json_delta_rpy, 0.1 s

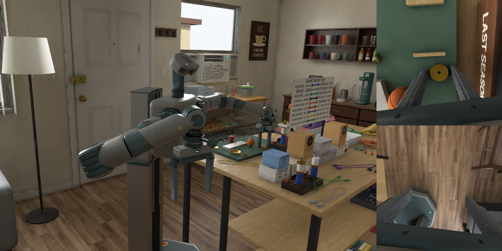R 285 -543 234, 0 -1 -100, -63 -78 0, 128. L 471 720 32, 0 0 -100, 88 -47 0, 56. Base. Camera 535 -1494 712, -26 93 -24, 96 28 3

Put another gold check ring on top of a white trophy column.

{"left": {"grip": 0.27}}
